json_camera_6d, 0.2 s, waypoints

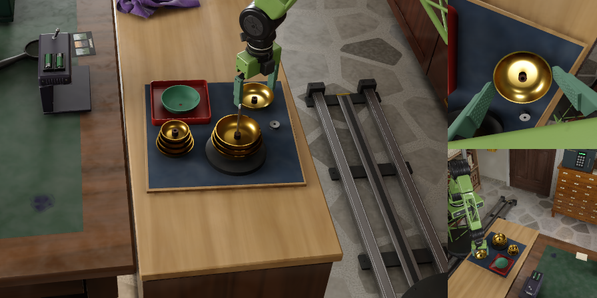R 81 -146 1937, -5 69 72, 77 -43 47, 104. Camera 1332, 5 -69 -72
{"arm": {"position": [0.081, -0.146, 1.937], "rotation": [-0.631, -0.579, 0.517, 0.775, -0.428, 0.466], "gripper": 0.104}}

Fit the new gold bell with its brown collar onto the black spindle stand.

{"arm": {"position": [0.081, -0.144, 1.940], "rotation": [-0.631, -0.577, 0.519, 0.774, -0.428, 0.467], "gripper": 0.104}}
